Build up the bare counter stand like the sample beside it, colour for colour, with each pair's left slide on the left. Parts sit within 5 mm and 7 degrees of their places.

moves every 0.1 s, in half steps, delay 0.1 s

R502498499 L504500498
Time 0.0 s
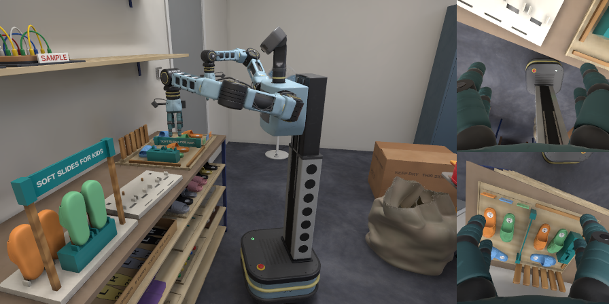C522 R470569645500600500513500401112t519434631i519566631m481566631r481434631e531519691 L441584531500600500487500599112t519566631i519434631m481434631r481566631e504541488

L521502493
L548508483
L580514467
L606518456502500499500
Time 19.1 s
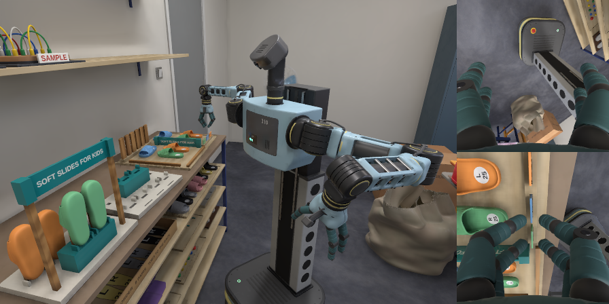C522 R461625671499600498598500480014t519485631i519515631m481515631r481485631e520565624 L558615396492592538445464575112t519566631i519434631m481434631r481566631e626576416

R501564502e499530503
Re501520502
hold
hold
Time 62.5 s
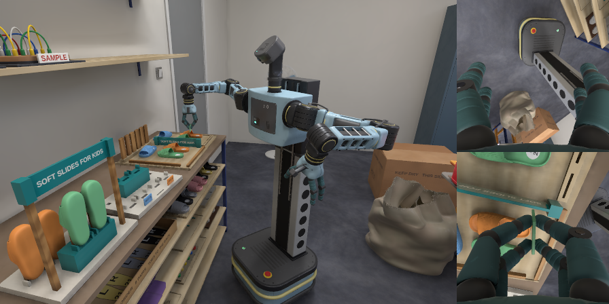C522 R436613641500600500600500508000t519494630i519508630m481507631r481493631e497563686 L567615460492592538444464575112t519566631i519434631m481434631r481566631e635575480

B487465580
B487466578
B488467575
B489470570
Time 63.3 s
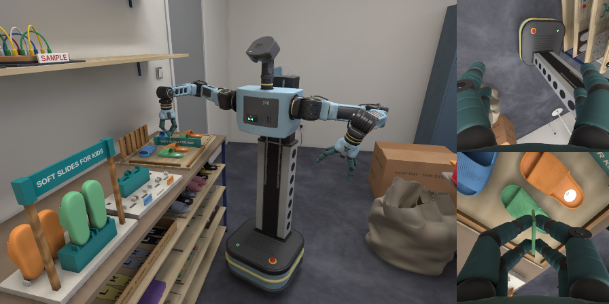C522 R411613608500600500586500550000t519494630i519508630m481507631r481493631e445563674 L607615501476592531418464544112t519566631i519434631m481434631r481566631e660575551

B496491523
B498495511
hold
hold
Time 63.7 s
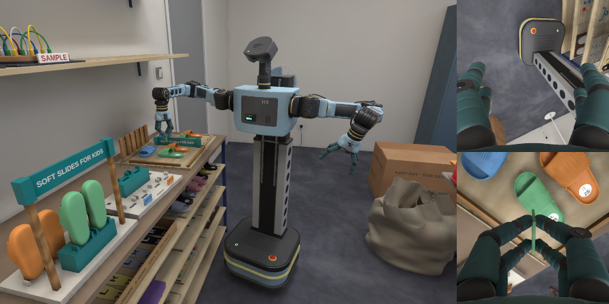C522 R409613602500600500583500555000t519494630i519508630m481507631r481493631e441563671 L611615508474592529415464539112t519566631i519434631m481434631r481566631e661575558

hold
hold
R504500475500510500500e480516481 Le500512496
R509500442500520500500t500512494i500479488m500477487
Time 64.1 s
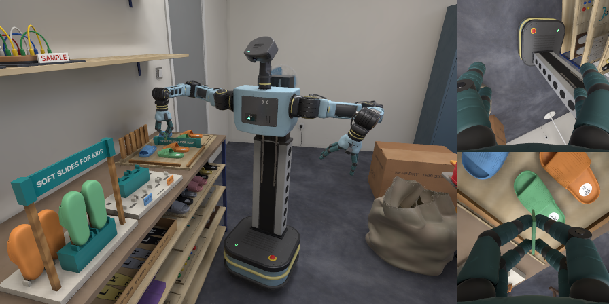C522 R409613602500600500584500555000t519494630i519508630m481507631r481493631e440563671 L611615507474592529415464539112t519566631i519434631m481434631r481566631e661576558

R515502407500528500500
R520502382500532500500
R523504371498532501500
R524504366498532501500
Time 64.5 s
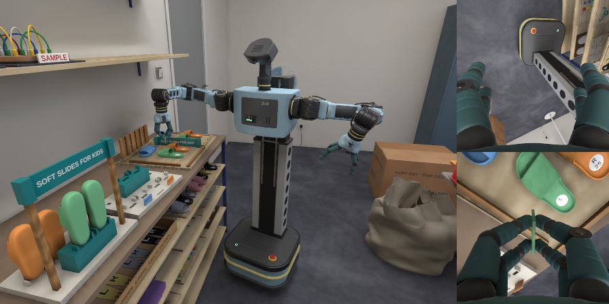C522 R411613590500600501590500543000t519494630i519508630m481507631r481493631e433567662 L611615507474592529415464539112t519566631i519434631m481434631r481566631e661577558

R524504368497530499500
R523504367497530499500
R523506367498530501500e467530370
R524508366498530501500e479524370
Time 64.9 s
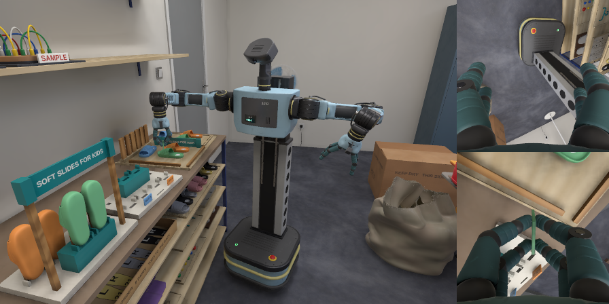C522 R415614565500600501597499524000t519494630i519508630m481507631r481493631e422574636 L611615507474592529415464539112t519566631i519434631m481434631r481566631e661577558

R524510368498530501500e490514369
R524510368498528501500e501514369
R524510368498528501500
R524512368496528502500
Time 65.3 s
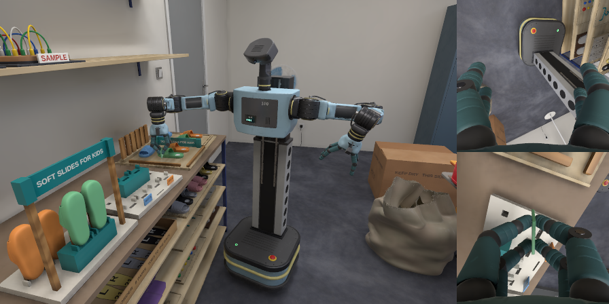C522 R418616545501600501600499510000t519494630i519508630m481507631r481493631e420576620 L611615507474592529415464539112t519566631i519434631m481434631r481566631e661577558

R522516369496530502500
R522520369496530502500
R520526370498530501500
R519532373498532501500
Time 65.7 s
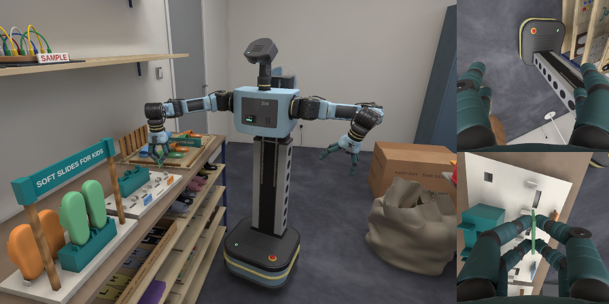C522 R423619520501600501600499491000t519494630i519508630m481507631r481493631e428578592 L611615507474592529415464539112t519566631i519434631m481434631r481566631e661577558

R519546385497532504500
R514558401497530504500
R508568436497522504500
R502568470
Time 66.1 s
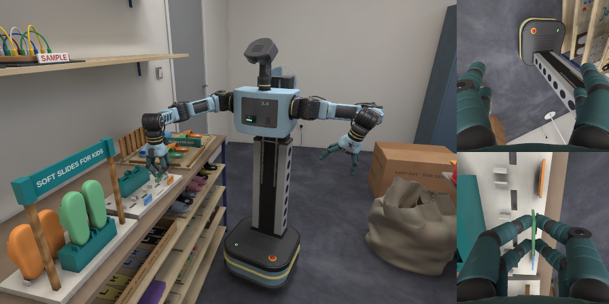C522 R426625503501600501597499475000t519494630i519508630m481507631r481493631e437578578 L611615507474592529415464539112t519566631i519434631m481434631r481566631e661577558

R498550492
hold
hold
hold
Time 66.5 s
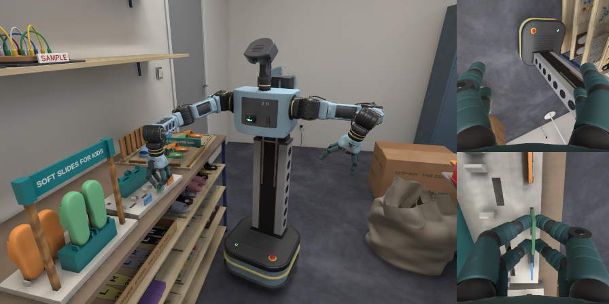C522 R426634498500600501595500470000t519494630i519508630m481507631r481493631e442580573 L611615507474592529415464539112t519566631i519434631m481434631r481566631e661577558

hold
hold
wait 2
R498498505
R497498506
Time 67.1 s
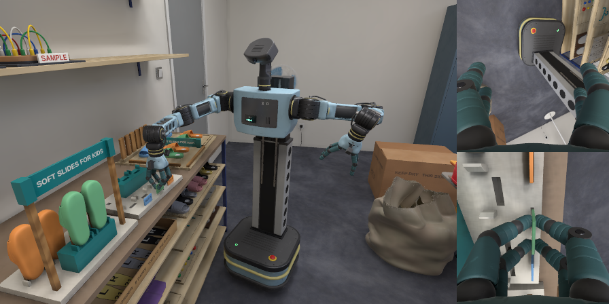C522 R426635498500600500595500470000t519494630i519508630m481507631r481493631e442581573 L611615507474592529415464539112t519566631i519434631m481434631r481566631e661577558

hold
hold
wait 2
R501500502499500498500
R501502502498498496500
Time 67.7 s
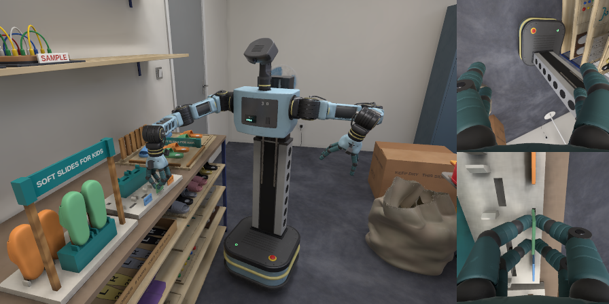C522 R426634499500600500595500470000t519494630i519508630m481507631r481493631e441581574 L611615507474592529415464539112t519566631i519434631m481434631r481566631e661577558

R501506502497498495500
R499508503
R499512503
R499512503
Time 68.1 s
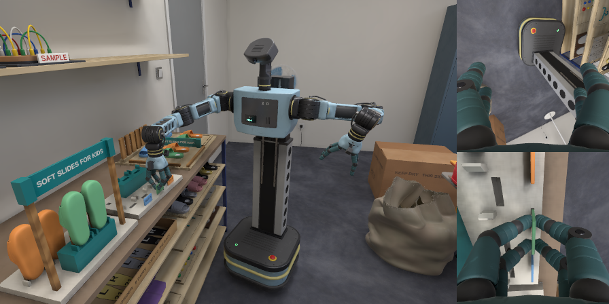C522 R426635498502600499596498471000t519494630i519508630m481507631r481493631e441581574 L611615507474592529415464539112t519566631i519434631m481434631r481566631e661577558

R499514503
R499514503
R499514503
hold
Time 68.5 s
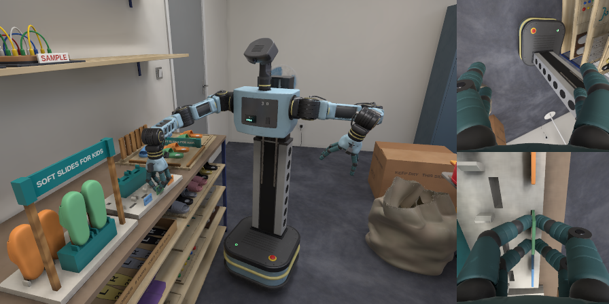C522 R426638498502600499596498471000t519494630i519508630m481507631r481493631e442582574 L611615507474592529415464539112t519566631i519434631m481434631r481566631e661577558

hold
hold
hold
R499500503
R499498503499498498500t500509496i500484491m500482490r500517491
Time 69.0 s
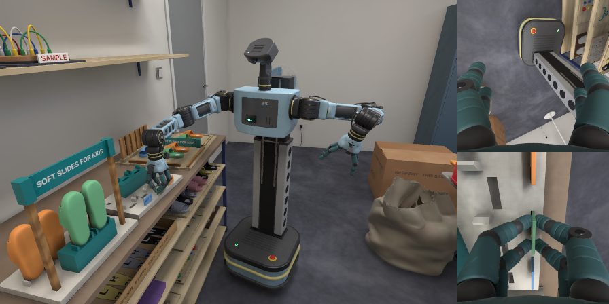C522 R426638498502600499596498471000t519494630i519508630m481507631r481493631e442582574 L611615507474592529415464539112t519566631i519434631m481434631r481566631e661577558

Rt500503499i500494498m500494498r500506498
Rt500499500i500501500m500501500r500499500
Rt500497500i500503500m500503500r500497500
Rt500495500i500505500m500505500r500495500
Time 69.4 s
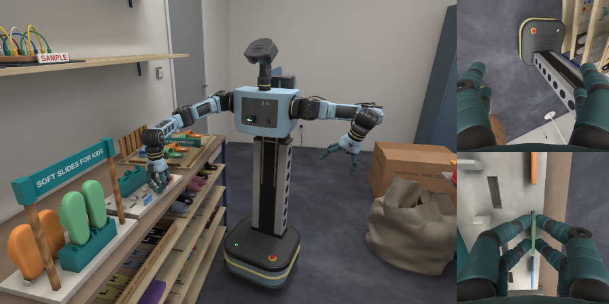C522 R426638498503600499596497472002t519492631i519510631m481509632r481491631e442582574 L611615507474592529415464539112t519566631i519434631m481434631r481566631e661577558

Rt500493500i500507500m500507499r500493499
Ri500505500
Ri500502501m500503500r500497500
hold
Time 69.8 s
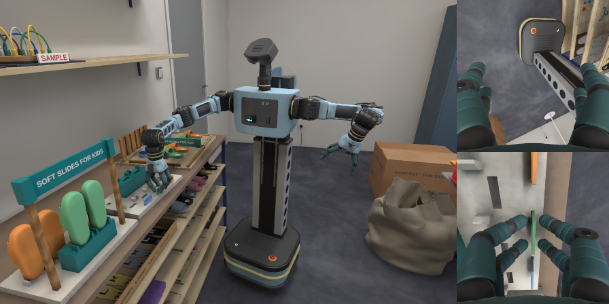C522 R426638498503600499596497472014t519486631i519516631m481515631r481485631e442582574 L611615507474592529415464539112t519566631i519434631m481434631r481566631e661577558

hold
R500476504498500501500
R501452506t500497501i500503500m500503500r500497500
R505422504
R512406505
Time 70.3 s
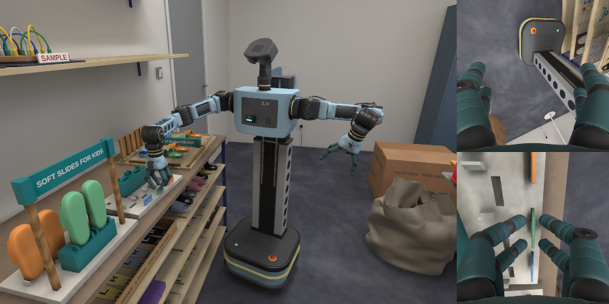C522 R426634498502600498596497472016t519484631i519516631m481516631r481484631e441581575 L611615507474592529415464539112t519566631i519434631m481434631r481566631e661577558

R530392509
R549386519t500499500
R554384541
R549386564e462464546
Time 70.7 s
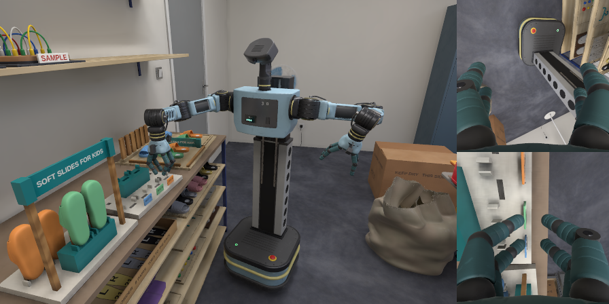C522 R432614501502600498596498472020t519482631i519518631m481518631r481482631e437574577 L611615507474592529415464539112t519566631i519434631m481434631r481566631e661577558

R535396588500500500500e451454568 Le500502500
R523410608e444444590
R510426622e446444605
R502436632499500498500e451454614
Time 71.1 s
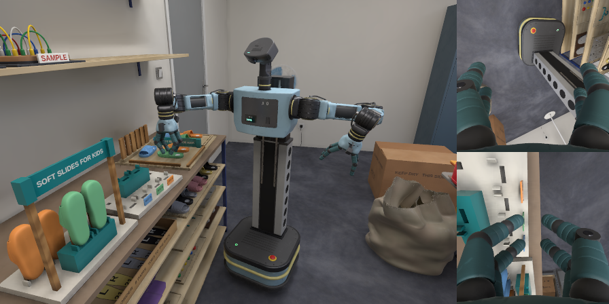C522 R437598516501600496596498472020t519481631i519518631m481518631r481482631e428566591 L611615507474592530415464539112t519566631i519434631m481434631r481566631e661578558

R493446636497500499500e457468626
R486454640495500498500
R480464643493498499500
R476468643493498499500
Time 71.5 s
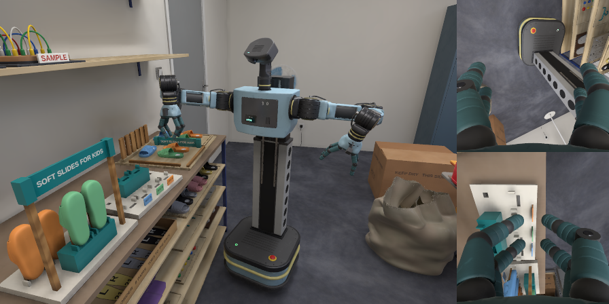C522 R436590536500600493596498472020t519481631i519518631m481518631r481482631e423562607 L611615507474592530415464539112t519566631i519434631m481434631r481566631e661577558

R472474643492498502500
R469478643490498503500
R464484643488498502500
R463488644488498502500
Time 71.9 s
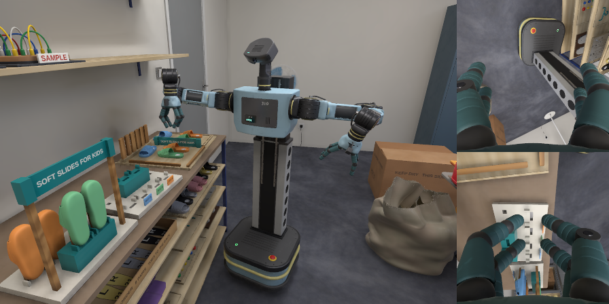C522 R430586561499599486596497473020t519481631i519518631m481518631r481482631e422565637 L611615507474592529415464539112t519566631i519434631m481434631r481566631e661577558

R460492643488498502500
R459494641488498502500
R456498640486498503500
R453502640486498503500
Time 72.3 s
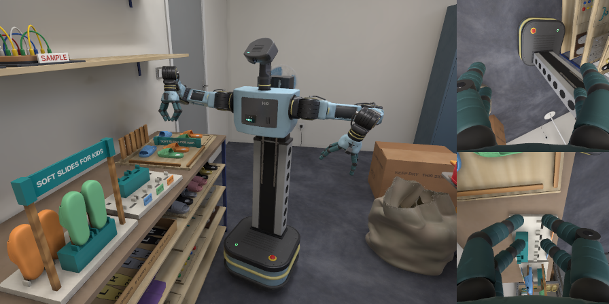C522 R424585582498598478597497474020t519481631i519518631m481518631r481482631e429569656 L611615507474592529415464539112t519566631i519434631m481434631r481566631e661577558

R451506639487498505500e607520617
R449508640485498506500e620502605
R446510639485498506500e620498589
R445512637485498506500e605510566
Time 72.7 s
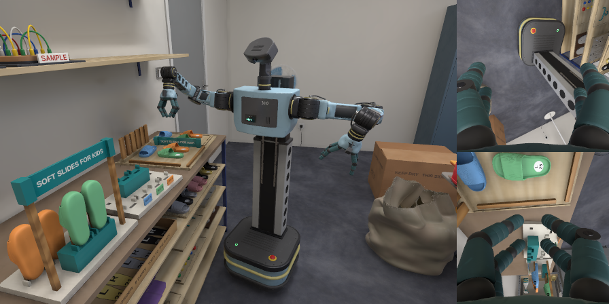C522 R415586604496595469597496476020t519481631i519518631m481518631r481482631e446573676 L611615507474592529415464539112t519566631i519434631m481434631r481566631e661577558

R441516633485498506500e584524545
R437520630485498506500e564530529
R436526629485498506500e549530519
R432532626485498506500e536526512
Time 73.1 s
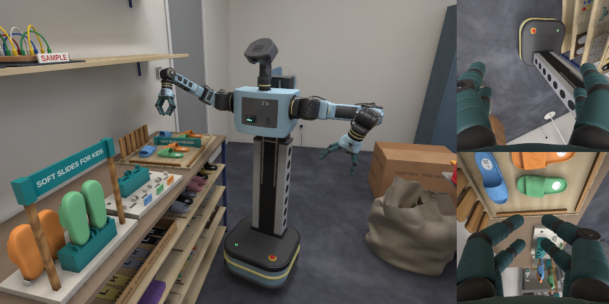C522 R406588626494591460597497478020t519481631i519518631m481518631r481482631e461576685 L611615507474592529415464539112t519566631i519434631m481434631r481566631e661578558

R430538623483498507500e518526504
R427542620483500507500
R423548613485500506500
R417554607486500508500
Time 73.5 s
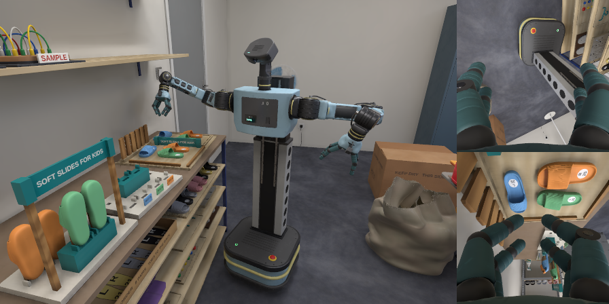C522 R392595648492586449598498480020t519481631i519518631m481518631r481482631e465581686 L611615508474592529415464539112t519566631i519434631m481434631r481566631e661577558

R414564597486500508500
R410572586488500507500e439504472
R406582570489500506500
R406588549491500505500
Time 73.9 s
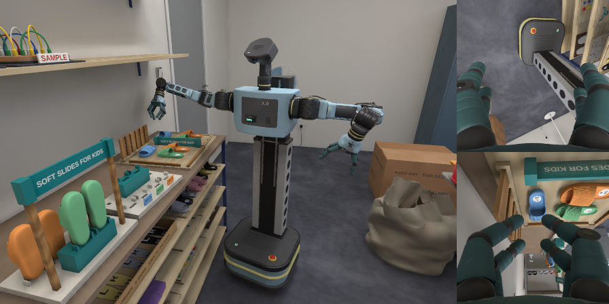C522 R378606663489580441598499481021t519481631i519518631m481518631r481482631e456581682 L611615508474592529415464539112t519566631i519434631m481434631r481566631e661577558

R424584519495500503500
R449570494497500504500
R473544485
R489522488
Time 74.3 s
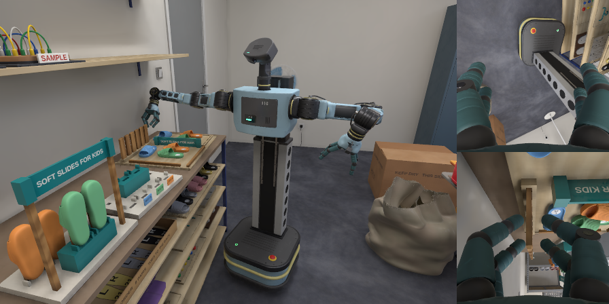C522 R367618665489578438598500481021t519481631i519518631m481518631r481482631e446582676 L611615508474592529415464539112t519566631i519434631m481434631r481566631e661577558

hold
R499500498
hold
hold
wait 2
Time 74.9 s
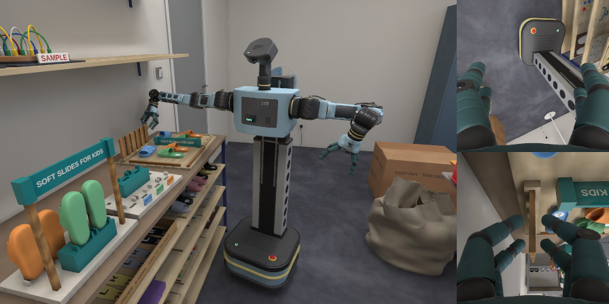C522 R367619664488578439598500481021t519481631i519518631m481518631r481482631e446582676 L611615508474592529415464539112t519566631i519434631m481434631r481566631e661577558

R503500496
hold
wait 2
R497512486502500499500
R493526470
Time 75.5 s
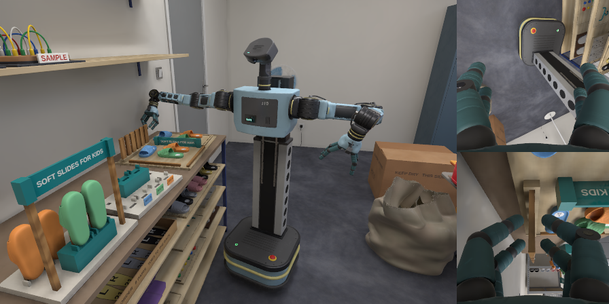C522 R367619664488578439598500481021t519481631i519518631m481518631r481482631e447582676 L611615508474592529415464539112t519566631i519434631m481434631r481566631e661577558

R490540462
R492544461
R493540467
R496532472
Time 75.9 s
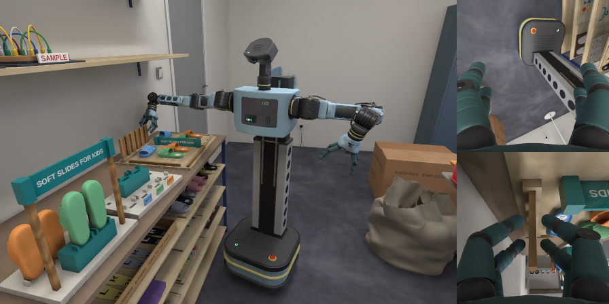C522 R365626658489579440598500481021t519481631i519518631m481518631r481482631e447585675 L611615508474592529415464539112t519566631i519434631m481434631r481566631e661577558

R498520483
hold
hold
Rt500506500i500494500m500494500r500505500
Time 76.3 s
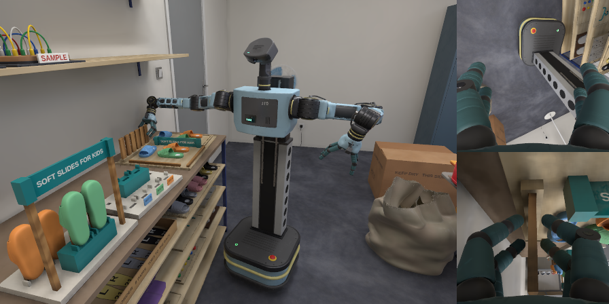C522 R365629655488579440598500481021t519481631i519518631m481518631r481482631e446586675 L611615508474592529415464539112t519566631i519434631m481434631r481566631e661577558

hold
Rt500506500i500494500r500505500
Rt500506500i500494500m500494500r500505500
Rt500506500i500494500m500494500r500505500
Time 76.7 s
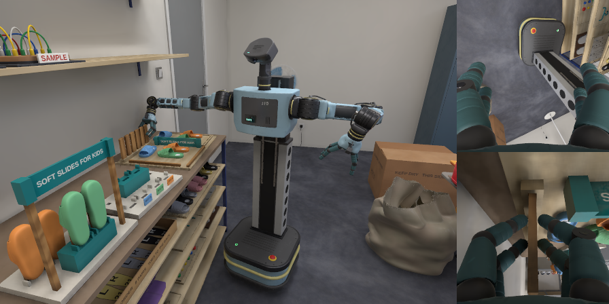C522 R365629655488579440598500481009t519487631i519513631m481513631r481486631e446586675 L611615508474592529415464539112t519566631i519434631m481434631r481566631e661577558

Rt500501500i500499500m500494500r500505500
Rt500507497i500489495m500491496r500509496
Rt500518490i500473484m500475485r500525486
Rt500527483i500461472m500463472r500538473
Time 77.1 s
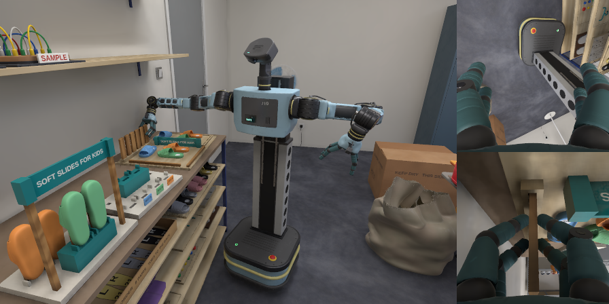C522 R365629655488579440598500481005t519490632i519511632m481510632r481488632e446586675 L611615508474592529415464539112t519566631i519434631m481434631r481566631e661577558

Rt500529481i500459468m500460468r500540469
R502496499t500528482m500461469e499506498
R502480499t500527482e500502500
R502456499r500538470e499490503
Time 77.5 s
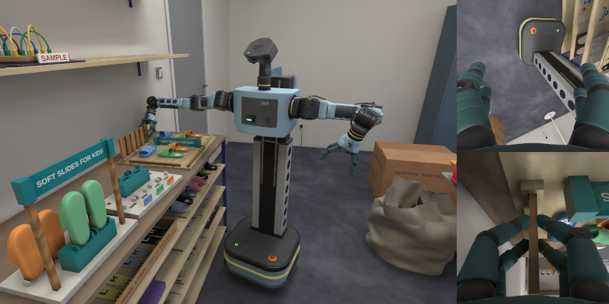C522 R365629655488579439598500481003t519491630i519510631m481509631r481490631e446586675 L611615508474592529415464539112t519566631i519434631m481434631r481566631e661577558

R506424499e502480508
R512398498e503474510
R519378494e504470511
R524366494e508468510
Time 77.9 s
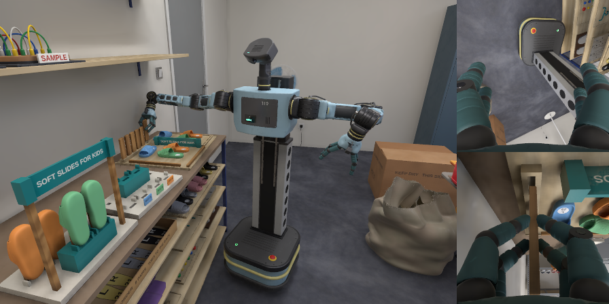C522 R366617655488579440598500481003t519491630i519510631m481509631r481490631e447582676 L611615508474592529415464539112t519566631i519434631m481434631r481566631e661577558

R527360492e501466506
R528360494e499460503
R526374493e497448504
R521396493e502444504 Le500500500
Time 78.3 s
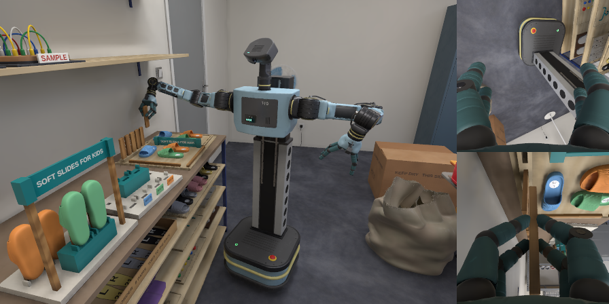C522 R370594654488579440598500480003t519491630i519510631m481509631r481490631e448576677 L611615508474592529415464539112t519566631i519434631m481434631r481566631e661577558

R514434492e504460503
Re501474502
hold
Rt500526483m500461468
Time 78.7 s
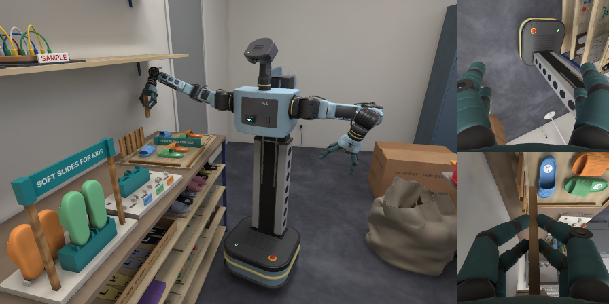C522 R372583653488579440598500481003t519491630i519510631m481509631r481490631e448570678 L611615508474592529415464539112t519566631i519434631m481434631r481566631e661577558

hold
hold
R502498499 B504501500
B516504501
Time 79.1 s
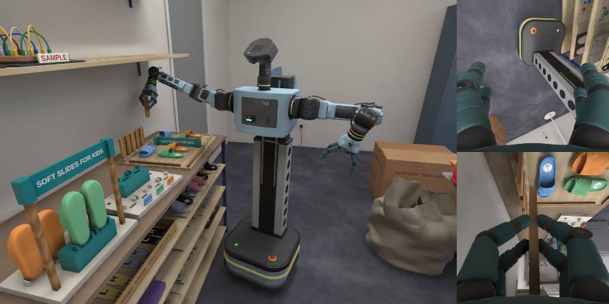C522 R372583653488579440598500481003t519491630i519510631m481509631r481490631e448570678 L611615508474592529415464539112t519566631i519434631m481434631r481566631e661577558

B530508502
B536509502
B530508501
B516504501
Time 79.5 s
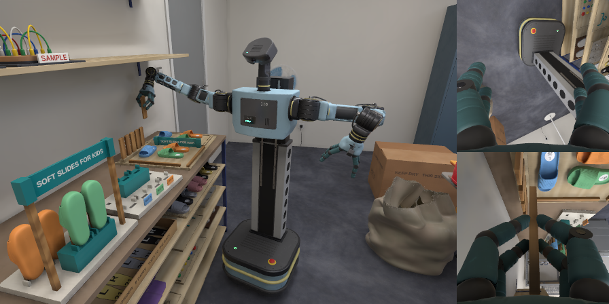C522 R369583639489579440598500481003t519491630i519510631m481509631r481490631e444570664 L608615495474592529415464538112t519566631i519434631m481434631r481566631e657577545

hold
hold
hold
hold
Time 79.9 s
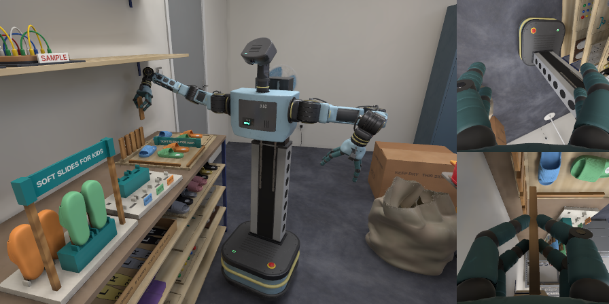C522 R369583639488578439598500481003t519491630i519510631m481509631r481490631e444570663 L608615495474592529415464539112t519566631i519434631m481434631r481566631e657577544

hold
hold
hold
hold
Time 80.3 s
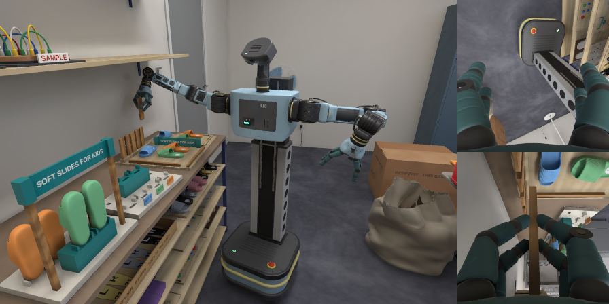C522 R368583637489579440598500482003t519491630i519510631m481509631r481490631e444570663 L608615493474592529415464538112t519566631i519434631m481434631r481566631e657577544

hold
hold
Rt500526484i500459467
hold
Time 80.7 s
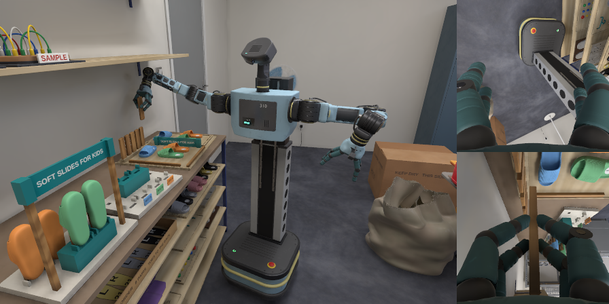C522 R368583638489579439598500481003t519491630i519510631m481509631r481490631e444570663 L608615494474592529415464538112t519566631i519434631m481434631r481566631e657577544

R503498496
R507500471
R511502437500502500500
R516502400500504500500
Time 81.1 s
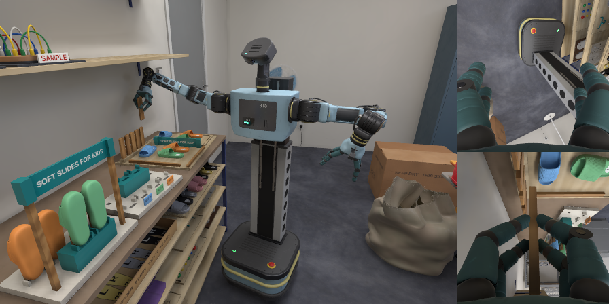C522 R369583636489579440598500481003t519491630i519510631m481509631r481490631e444570663 L608615494474592529415464538112t519566631i519434631m481434631r481566631e657577544

R521504377500504500500
R524504361500504500500
R526506356498504501500e495510496
R527506353e488508491
